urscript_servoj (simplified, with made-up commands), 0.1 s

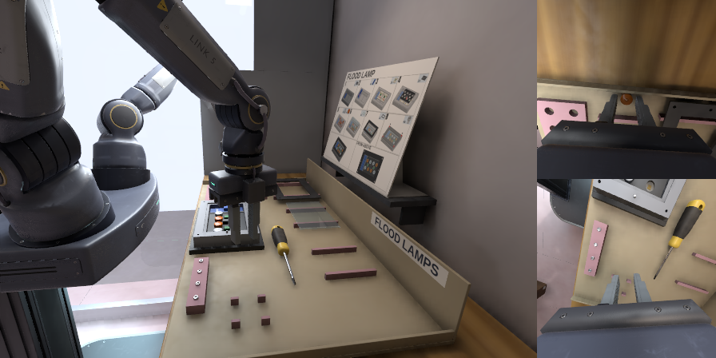R joints 27 27 32 116 -46 51 -79, 399 -227 119, 0 0 -100, 91 41 0, 25. L joints 29 40 7 95 -35 42 -87, 462 381 30, 0 0 -100, 100 1 0, 32. Torso joints 529. Base. Camera 369 -672 365, 15 94 -30, 99 -15 2
right: servoj([0.4681, 0.4749, 0.5613, 2.0331, -0.8017, 0.8894, -1.3763])
right: rq_move(197)
left: servoj([0.5079, 0.7032, 0.1266, 1.6584, -0.6180, 0.7328, -1.5259])
left: rq_move(181)
set_torso([0.529])
set_base([0.000, 0.000, 0.0000])

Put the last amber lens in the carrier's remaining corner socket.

left: servoj([0.5082, 0.7092, 0.1242, 1.6570, -0.6206, 0.7268, -1.5239])
set_base([0.000, 0.000, -0.0001])
